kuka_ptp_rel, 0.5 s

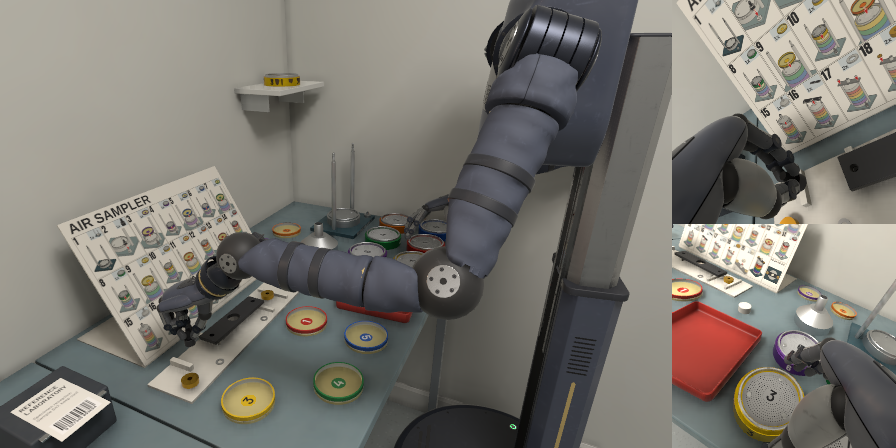R joints -59 13 -7 132 15 -25 12, 213 -142 87, 12 37 -92, 99 -2 12, 96, tips 15 -12 123, 21 106 124, 4 106 125, -13 107 122, -28 104 102. L joints 16 30 -13 80 26 -47 8, 607 347 79, 13 0 -99, -99 1 -13, 2, tips 16 -37 124, 24 -53 125, 6 -55 125, -10 -41 57, -22 -41 52. Torso joints 844. Camera 173 904 572, 25 -88 -40, -96 -27 -1

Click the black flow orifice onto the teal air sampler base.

R: PTP_REL {A1 0.00, A2 -0.07, A3 -0.03, A4 0.01, A5 -0.06, A6 -0.02, A7 -0.03}
L: PTP_REL {A1 -7.72, A2 -7.18, A3 -2.92, A4 17.73, A5 -14.29, A6 -9.56, A7 9.66}
L: GRIP(0.0)
L: SET_thumb({thumb_x -0.8, thumb_y -4.0, thumb_z -1.7})
L: SET_index({index_x -0.1, index_y 1.2, index_z -0.6})
L: SET_middle({middle_x -0.3, middle_y 3.8, middle_z -2.0})
L: SET_ring({ring_x 0.6, ring_y -1.0, ring_z -0.1})
